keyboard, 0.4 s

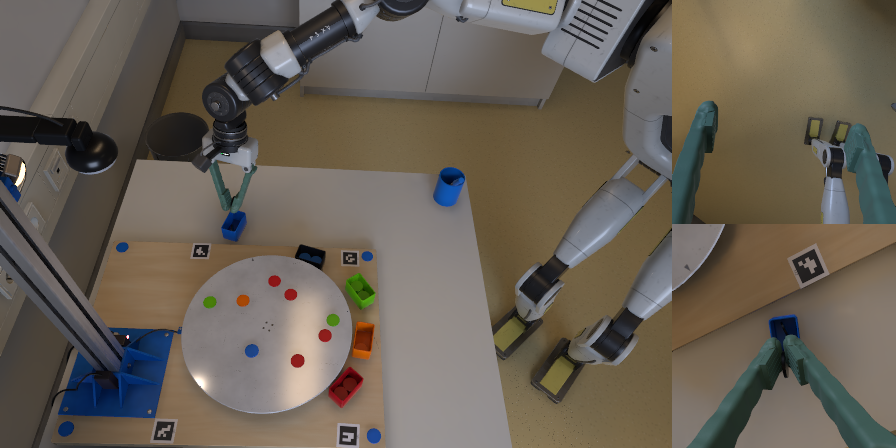R -178 858 671, -7 97 -23, -96 0 28, 1. L 679 660 47, 0 100 0, -69 0 72, 124. Camera 950, 4 81 59, 100 -5 0

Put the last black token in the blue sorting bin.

R> f28 x1
